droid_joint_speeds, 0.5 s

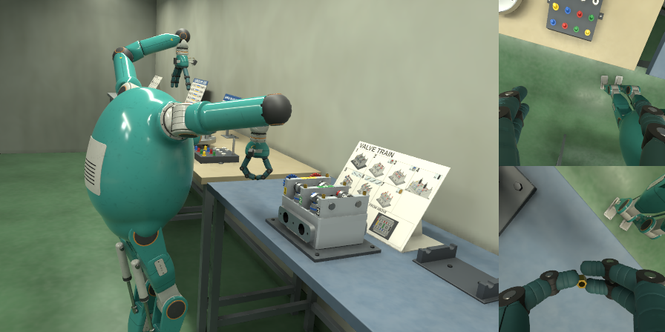R joints 87 92 -79 140 96 -77 -61, 296 -272 972, 1 0 -100, -61 80 -1, 3, tips 0 -12 129, 12 7 129, -12 10 131. L joints 165 97 -130 94 -60 111 -68, 337 430 1255, 0 0 -100, 0 -100 0, 126, tips 0 75 145, 12 -74 147, -12 -74 147. Torso joints 484. Base. Camera -638 -1468 1400, 58 77 -24, 81 -59 7

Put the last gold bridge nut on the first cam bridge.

[-0.03, 0.69, 0.13, -0.22, 0.35, -0.12, -1.97, 1.00, 0.000, 0.000, 0.000, 0.000, 0.000, 0.000, 0.000, -0.003, -0.002, 0.00, 0.00, 0.00, 0.00, 0.00, 0.00, 0.00, 0.00, 0.000, 0.000, 0.000, 0.000, 0.000, 0.000, 0.000, 0.000, 0.000, 0.000, 0.000, 0.000, 0.000]
